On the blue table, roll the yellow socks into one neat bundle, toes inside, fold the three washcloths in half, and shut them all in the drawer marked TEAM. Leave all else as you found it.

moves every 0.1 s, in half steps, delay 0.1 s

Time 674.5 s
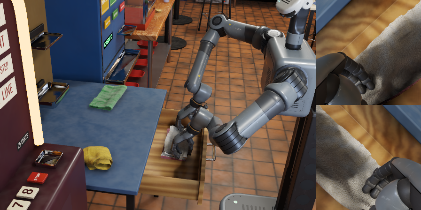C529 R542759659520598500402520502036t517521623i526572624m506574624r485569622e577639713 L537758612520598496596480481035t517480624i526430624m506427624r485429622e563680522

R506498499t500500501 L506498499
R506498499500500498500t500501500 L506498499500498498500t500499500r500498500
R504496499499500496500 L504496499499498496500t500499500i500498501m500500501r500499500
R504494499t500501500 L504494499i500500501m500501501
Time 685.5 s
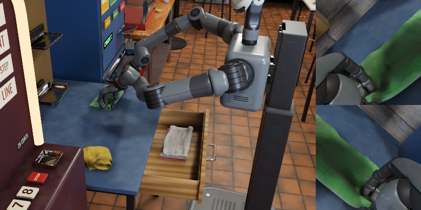C529 R454731714496600500401496512016t517530624i525563625m506563624r486565621e551635729 L444730668496600501595504471015t517470624i525438625m506438624r486438621e500668574

R496506503t500505500i499494500m500496501r500496500 L496504501t500495499i499507499m500505500r500505500
R494506503t500505500i499494500m500495500r500496500 L494506501t500494499i499507499m500505500r500505500
R494506503t500506500i499493500m500494500r500496500 L494504501t500495500m500505500r500506500
R496506503t500507499i499493499m500494499r500496500 L494504501i499506500m500505500r500506500
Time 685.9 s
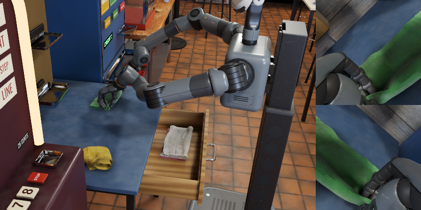C529 R453731714496600500401496512006t517534624i524557625m506557625r486559621e550636729 L443730668496600501595504471006t517466624i524445625m506443625r487445621e500668575

Rt500503499i499492499m500494500r500496500 Lt499500500i499507499m500506500r501506500
Rm500493499r500496500 Li499507498m500506499r500505500
R500506502t500512497i499493498m500497499r501493500 L498504500t500498499m500507499
R500506502t502526491i499487494m500495496r501492500 Lt501487497i499506498m500503498
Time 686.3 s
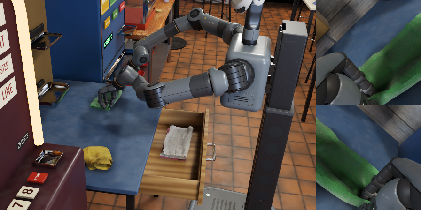C529 R452731714496600500401496513005t517532625i524554626m506554626r487555621e550636729 L443730668496600501595504471005t517469625i524448625m506447626r487451621e500668575

Rt504538484i498481491m500492495 Lt502474492i499513495m500505497
Rt505540481i498478489m500490494 Lt504463484i498519491m500508494
Lt505462482i498522489m500510494
hold
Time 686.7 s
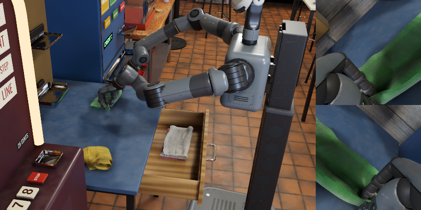C529 R452731714497600500401497513001t517536625i524554626m506555625r487548621e550636729 L443730669496600501595504471001t517465624i524448625m506448624r487452621e500668576

hold
R500500502 L498498498
R498496502 L498494498
R496488503 L496486499
R494480503 L494480501
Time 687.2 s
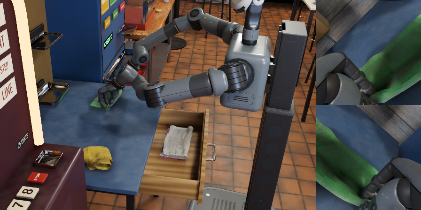C529 R452730714497600500401497513001t516536624i524554626m506555625r487548621e550636729 L442729668497600501595503471001t517465624i524448625m506448624r487452621e500668575

R494474501 L494476501
R494474501 L494474501
R494474501e502482498 L494474501
R494474501e502482498 L494474501
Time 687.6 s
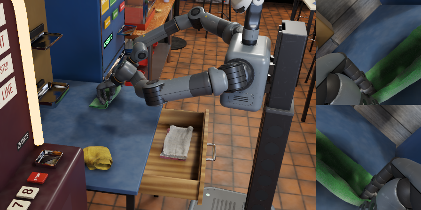C529 R451725714497600500401497513001t516536624i524554626m506555625r487548621e551634730 L441723669496600501595504470001t517465624i524448625m506448624r487452621e499666575

R494476499e502490500 L494474499
R496480499 L494478499
R496482501 L496484501
R498488500 L498488500
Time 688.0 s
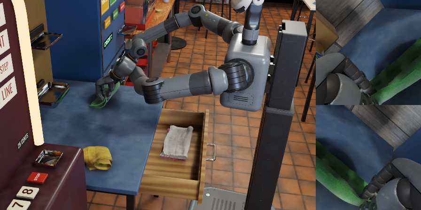C529 R450720714497600500401497513001t516536624i524554626m506555625r487548621e551632729 L440719669496600501595504470001t517465624i524448625m506448624r487452621e498663575

R500494500
R500498500
hold
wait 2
R498490500 L496490501
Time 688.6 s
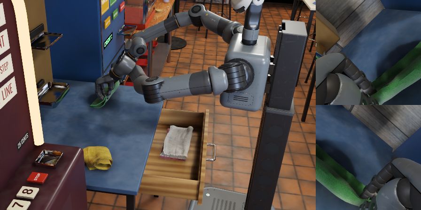C529 R449719714497600500401497513001t516536624i524554626m506555625r487548621e552631729 L440717669496600500595504470001t517465624i524448625m506448624r487452621e498663575

R494480501500500502500 L494480501502500500500
R492470501 L492470501
R492464499 L492464499500500502500e494478499
R494460499500500502500 L494460499
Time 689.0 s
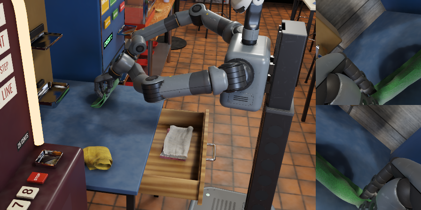C529 R448715715496600500401496513001t516536624i524554626m506555625r487548621e552630730 L438714669497600501595504470001t517465624i524448625m506448624r487452621e498661575

R498460498 L498460498500500502500
R504460497500502502500 L504460497500502502500
R509464494 L509466494500502502500
R519468491500502502500 L517468491
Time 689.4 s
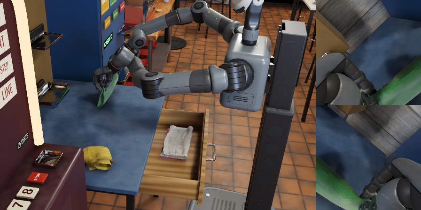C529 R448707714495600500401495513001t516536624i524554626m506555625r487548621e554626730 L438705669495600501595505470001t517465624i524448625m506448624r487452621e497657574

R529472489 L525470490500502500500
R534472484500502500500 L530474487500504500500
R538478484500504500500 L532480487
R532486487 L526486488
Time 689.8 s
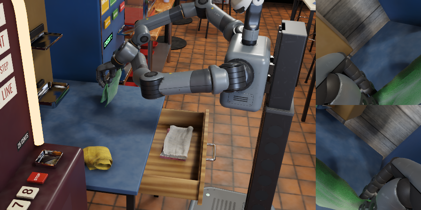C529 R454700711494600500401494515001t516536624i524554626m506555625r487548621e560619732 L443698666494600502594506468001t517465624i524448625m506448624r487452621e496655568

R523490490e514480502 L521490491500502500500e499492482
R512496496500500500500 L512496496e500492488
L504500499500500500500
hold
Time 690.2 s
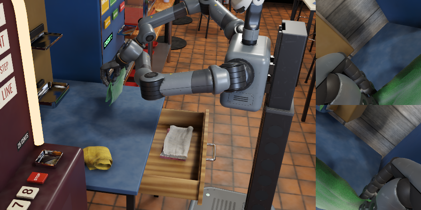C529 R458698710493600501402493516001t516536624i524554626m506555625r487548621e562616732 L447697664493600502594507467001t517465624i524448625m506448624r487452621e496654565

R500500500 L500500500
hold
hold
R502498498
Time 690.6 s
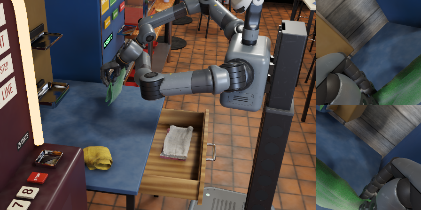C529 R458698710493600501402493516001t516536624i524554626m506555625r487548621e562616732 L447697664494600502594507467001t517465624i524448625m506448624r487452621e496654565

L500498500
hold
R500498500
hold
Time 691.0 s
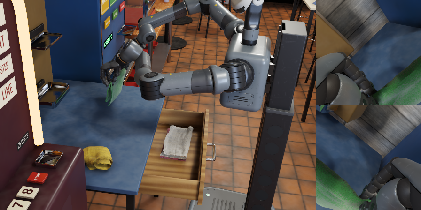C529 R458698710493600501402493516001t516536624i524554626m506555625r487548621e563616732 L447697664494600502594507467001t517465624i524448625m506448624r487452621e496654565

hold
hold
B496500502
B486500507
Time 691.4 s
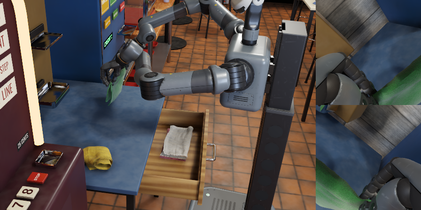C529 R458698709493600501401493516001t516536624i524554626m506555625r487548621e563616732 L447697664494600502594507467001t517465624i524448625m506448624r487452621e497654565

B471500514
B457499522
L509492493 B447499527
B443498528
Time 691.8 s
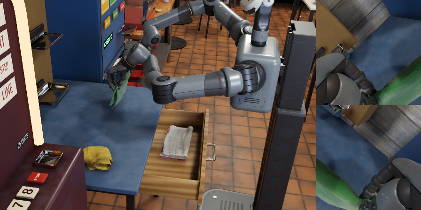C529 R469698697494600500401494510001t516537624i524554626m506555625r487548621e573616725 L460697651494600501596506473001t517465624i524448625m506448624r487452621e516654555

B443499526
R498504500 L498502502 B449499523
R494506503 B460499518
R496504503 L496504503t505464483 B473499514
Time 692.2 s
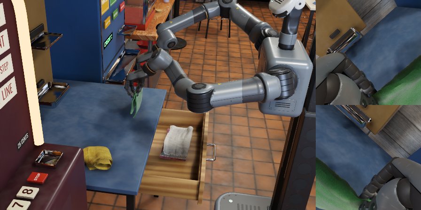C529 R486697681493600500400493503001t516537624i524554626m506555625r487548621e586616718 L481696635493600501598507480001t517465624i524448625m506448624r487452621e542654543

B488500505
hold
hold
hold
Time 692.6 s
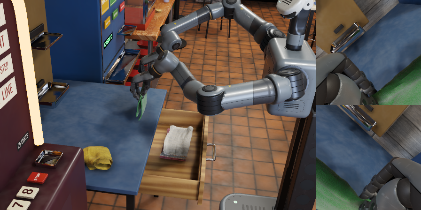C529 R488698679493600500400493502001t516537624i524554626m506555625r487548621e588616717 L483696633493600501598507481001t517465624i524448625m506448624r487452621e546654542

L502496500
hold
hold
hold
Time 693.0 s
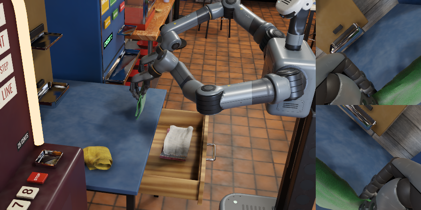C529 R488697680493600500400493502001t516537624i524554626m506555625r487548621e588616717 L483696633493600501598507481001t517465624i524448625m506448624r487452621e546654542

hold
hold
hold
hold
